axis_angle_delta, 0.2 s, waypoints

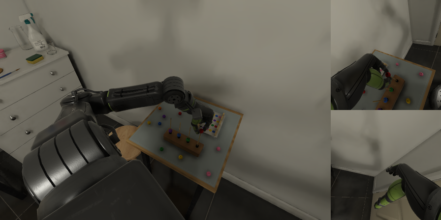R 465 -266 395, 0 0 -100, 100 0 0, 96, tips 15 -12 123, 21 106 124, 4 106 125, -13 107 122, -28 104 102. L 410 267 150, -4 -15 -99, -97 25 0, 6, tips 16 -31 124, 16 -59 125, 7 -44 66, -10 -42 59, -21 -41 53. Base. Head 51 46. Camera 72 63 636, 43 55 -72, 78 -62 0

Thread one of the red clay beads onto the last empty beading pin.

right position: 0.0 0.0 0.0; rotation: 0.91 0.41 -0.06 0.1
left position: 0.0 -0.1 -1.6; gripper: 0.0; thumb: 0.1 -0.4 -0.1; index: 0.0 0.4 -0.1; middle: 0.0 0.0 0.0; ring: 0.0 0.0 0.0; little: 0.0 -0.1 0.0
base: 0.0 0.0 0.0
head: -0.1 0.0
